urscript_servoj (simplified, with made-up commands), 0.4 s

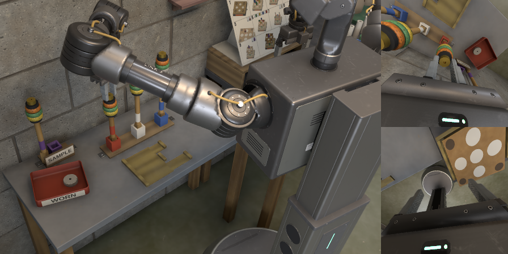R joints 144 26 -126 140 -49 25 -162, 358 -199 1046, 0 0 -100, 0 -100 0, 110. L joints 121 51 -124 101 -78 17 166, 506 420 977, 0 1 -100, -49 87 1, 29. Torso joints 691. Base. Camera -554 767 1850, 62 -39 -68, -49 -87 6
right: servoj([2.5114, 0.4562, -2.1978, 2.4426, -0.8589, 0.4372, -2.8358])
right: rq_move(0)
left: servoj([2.1172, 0.8839, -2.1573, 1.7621, -1.3674, 0.2983, 2.8914])
left: rq_move(188)
set_torso([0.691])
set_base([0.000, 0.000, 0.0000])

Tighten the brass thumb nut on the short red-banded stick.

left: servoj([2.1203, 0.8845, -2.1616, 1.7672, -1.3633, 0.2982, 2.7893])
left: rq_move(255)
set_base([0.000, 0.000, -0.0001])
